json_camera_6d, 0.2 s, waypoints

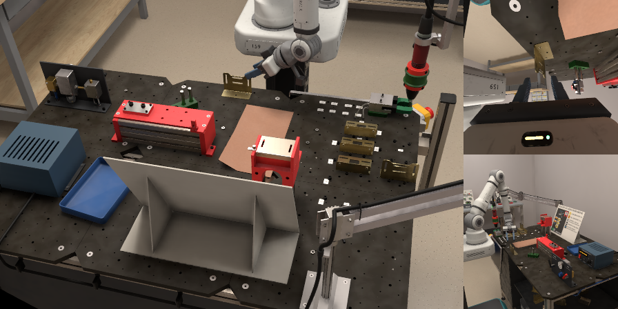R 67 -259 1773, -64 20 74, -51 61 -60, 42. Camera 1125, -6 -73 -68
{"arm": {"position": [0.067, -0.259, 1.773], "rotation": [0.575, 0.765, 0.290, -0.511, 0.612, -0.603], "gripper": 0.042}}

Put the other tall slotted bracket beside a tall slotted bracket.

{"arm": {"position": [0.058, -0.255, 1.784], "rotation": [0.575, 0.765, 0.290, -0.511, 0.613, -0.603], "gripper": 0.042}}
